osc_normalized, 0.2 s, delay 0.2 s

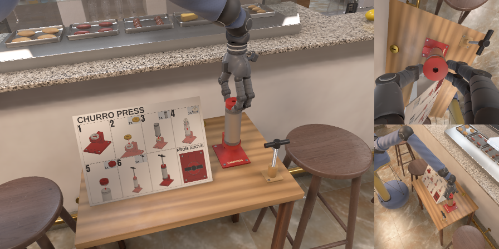R 400 -1090 247, 0 1 -100, -99 -13 0, 46, tips 0 -40 176, 15 30 178, -15 28 178. Base. Camera -351 -673 758, 78 -25 -57, -34 -94 -5

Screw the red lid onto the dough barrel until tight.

[-0.001, -0.002, -0.001, -0.007, 0.001, -0.640, 0.59, 0.000, 0.000, 0.000, 0.000, 0.000, 0.000, 0.000, 0.000, 0.000, 0.000, 0.000, 0.000]
